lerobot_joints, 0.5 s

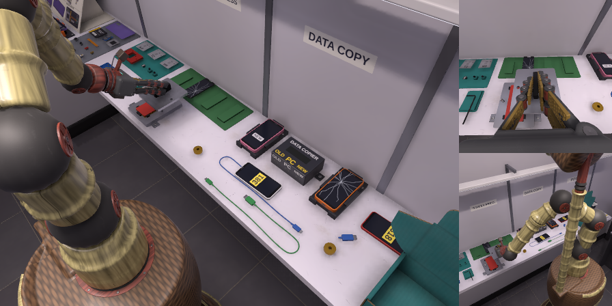R joints -63 -10 58 99 -88 48 -43, 449 369 1038, 82 -2 -58, -3 -100 0, 11. Torso joints 247. Camera 9 -447 1723, 43 49 -75, 71 -70 -5
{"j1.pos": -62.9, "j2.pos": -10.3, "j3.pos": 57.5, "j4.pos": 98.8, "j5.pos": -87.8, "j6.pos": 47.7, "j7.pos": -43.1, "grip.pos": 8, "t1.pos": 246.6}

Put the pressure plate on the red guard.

{"j1.pos": -65.9, "j2.pos": -1.9, "j3.pos": 59.2, "j4.pos": 91.3, "j5.pos": -87.3, "j6.pos": 49.5, "j7.pos": -38.9, "grip.pos": 0, "t1.pos": 246.6}
